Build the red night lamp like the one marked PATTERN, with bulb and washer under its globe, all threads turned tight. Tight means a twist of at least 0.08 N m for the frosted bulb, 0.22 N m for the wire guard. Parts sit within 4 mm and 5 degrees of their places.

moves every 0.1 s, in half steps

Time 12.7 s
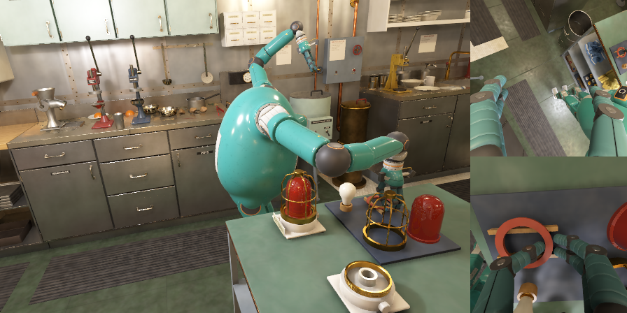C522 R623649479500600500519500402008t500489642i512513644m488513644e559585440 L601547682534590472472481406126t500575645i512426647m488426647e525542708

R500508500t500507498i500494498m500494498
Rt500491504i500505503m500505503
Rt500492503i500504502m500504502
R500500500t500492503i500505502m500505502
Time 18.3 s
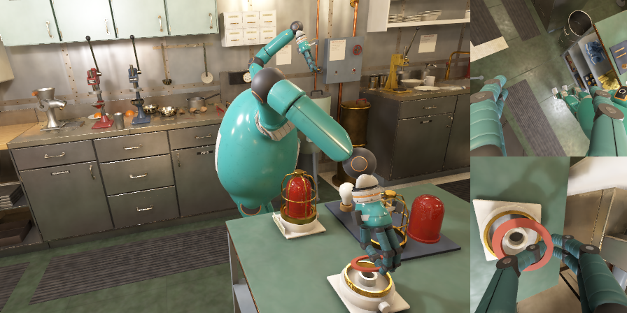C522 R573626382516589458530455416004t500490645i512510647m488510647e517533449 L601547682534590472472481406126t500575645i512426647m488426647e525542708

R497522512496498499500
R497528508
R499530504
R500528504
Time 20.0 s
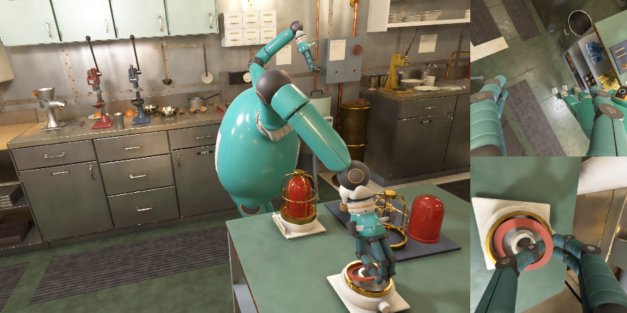C522 R572635385517589457530454416008t500488646i512512647m488512647e520534448 L601547682534590472472481406126t500575645i512426647m488426647e525542708

R500494500t500493499i500506499m500506499
R500484500t500494500i500505500m500505500
R500474502i500503500m500503500
R498462500t500499500e479490511
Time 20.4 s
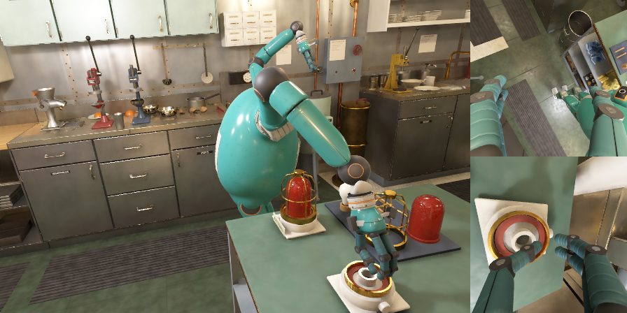C522 R572631385516589457530454416019t500481646i512517647m488517647e519533449 L601547681534590472472481406126t500575645i512426647m488426647e525542708

R500456500e475490513
R500460500
R500468500
R500478500
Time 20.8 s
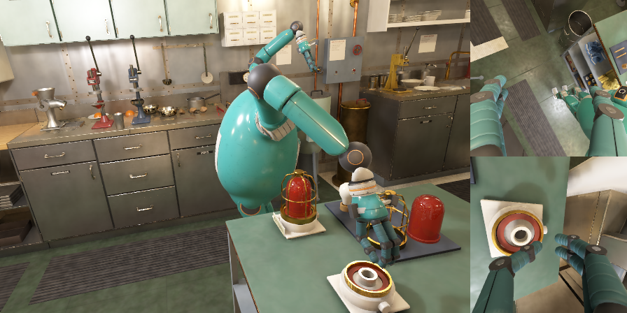C522 R572622385517589457530454416019t500481645i512518647m488518647e515531452 L601547682534590472472481406126t500575645i512426647m488426647e525542708

R500490500
R500498500
hold
hold
R500498504t500491500i500508500m500508500
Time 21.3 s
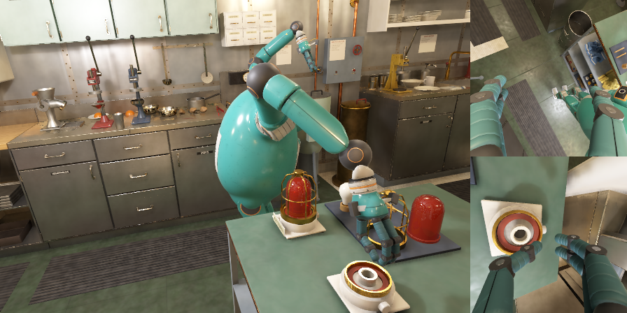C522 R572622385517589457530454416020t500481646i512518647m488518647e515531452 L601547682534590472472481406126t500575645i512426647m488426647e525542708

R503494512t500483500i500517500m500517500
R506488532504498503500t500477500i500524500m500524500
R508482551509496505500t500479500i500522500m500522500
R515474577511494505500t500486500
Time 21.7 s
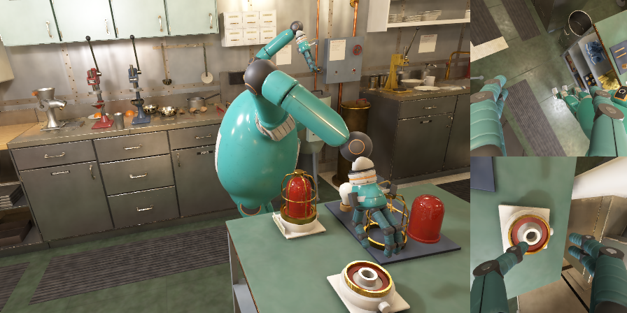C522 R573619391515590460532457415064t500459646i512540647m488540647e513528454 L601547681534590472472481406126t500575645i512426647m488426647e525542708

R518470595513492504500
R519470606512492503500
R522474612510492501500
R522482614510490501500e474492517
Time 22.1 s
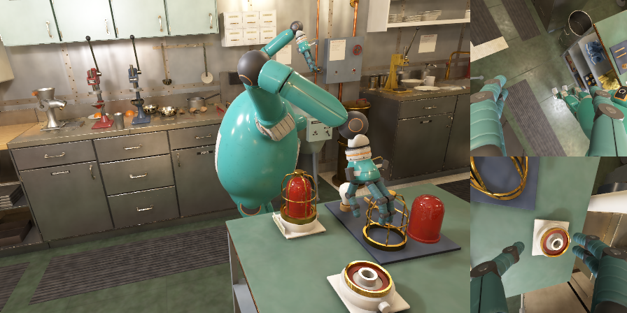C522 R578613414516593468538464415077t500452646i512546647m488546647e509523461 L601547682534590472472481406126t500575645i512426647m488426647e525542708

R522486614508490501500e466512500
R522490614508490499500e471520493
R520498614508490499500e482526484
R522504614510490501500e499524478
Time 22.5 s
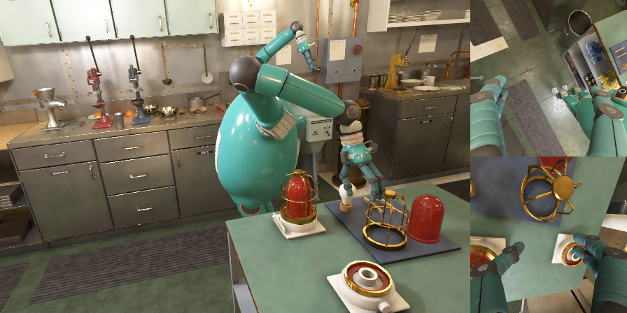C522 R583611442518595475545469416077t500452646i512546647m488546647e503526460 L601547682534590472472481406126t500575645i512426647m488426647e525542708

R524508614513492504500e521518475
R522516614515492510500e546518466
R524520612518490514500
R523522606518490516500
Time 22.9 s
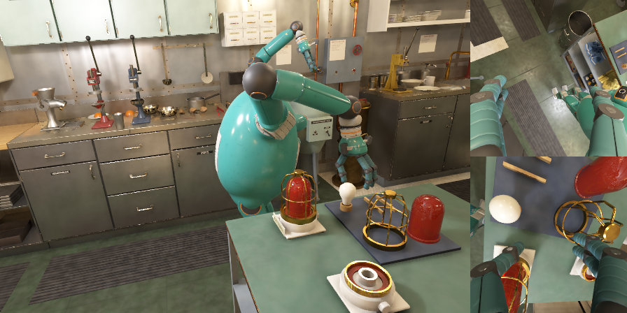C522 R587614463514598485551480416077t500452646i512546647m488546647e512530453 L601547682534590472472481406126t500575645i512426647m488426647e525542708

R520526600519492520500
R518524584518494516500
R514520565516496512500
R509512539509498509500
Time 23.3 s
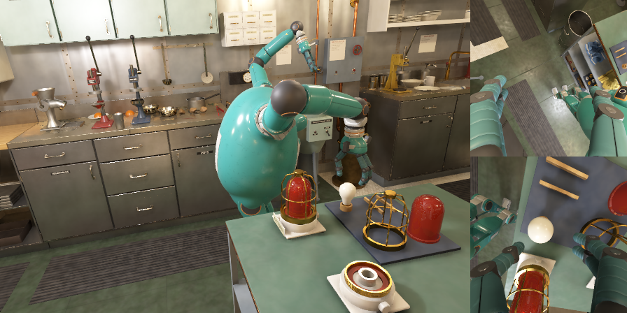C522 R591619483501600499557498418077t500452646i512546647m488546647e529541443 L601547681534590472472481406126t500575645i512426647m488426647e525542708

R504506520504498503500
hold
hold
hold
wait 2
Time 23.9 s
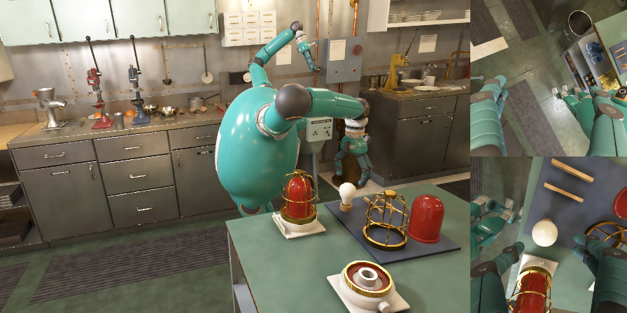C522 R591620485500600500557500418077t500452646i512546647m488546647e532544442 L601547682534590472472481406126t500575645i512426647m488426647e525542708

R500504502t500505500i500495500m500495500
R498508502
R497520504500500502500i500495500m500495500
R495530507t500501500i500499500m500499500
